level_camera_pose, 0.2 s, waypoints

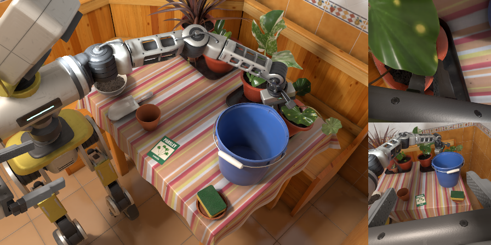R -266 539 311, 70 27 66, 69 -6 -72, 110. L 364 932 775, 27 96 3, -95 27 -14, 12. Camera 1077, 1 79 61, 100 -1 0
R433635328570527566569494428110 L591733444527596503405527486012

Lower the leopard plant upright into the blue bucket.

L590731443520598502402520492000
